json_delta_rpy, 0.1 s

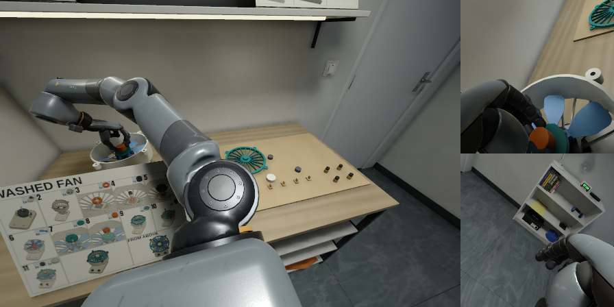R 435 -268 267, -1 0 -100, 100 1 -1, 96, tips 17 -13 122, 29 106 123, 6 107 125, -18 107 121. L -249 692 169, 1 -1 -100, -71 -71 0, 25, tips 19 -25 124, 25 -67 124, 6 -65 124, -14 -43 56. Base. Head 76 40. Camera 70 83 552, 19 75 -64, 97 -24 0

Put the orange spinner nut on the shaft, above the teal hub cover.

{"left": {"position": {"x": 1.0, "y": 0.7, "z": 1.0}, "rotation": {"roll": -0.3, "pitch": 0.1, "yaw": 6.1}, "grip": 0.29, "index": {"index_x": 0.1, "index_y": -1.2, "index_z": -0.1}, "middle": {"middle_x": 0.0, "middle_y": -1.9, "middle_z": -0.1}}}
